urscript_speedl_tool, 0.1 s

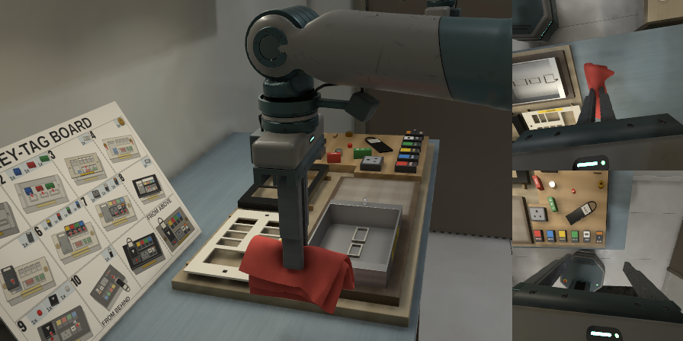R 422 267 1244, 0 100 0, 47 0 88, 128. L 25 328 552, -1 100 0, -35 -1 -94, 10. Base. Camera 469, -3 36 93, 100 7 0

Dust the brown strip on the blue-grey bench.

speedl(in_tool([0.000, 0.000, 0.000, 0.00, 0.00, 0.00]), a=5) # right
rq_move(0) # right
speedl(in_tool([-0.012, -0.276, -0.006, 0.00, 0.00, 0.00]), a=5) # left
rq_move(245) # left
set_base([0.000, 0.000, 0.00])
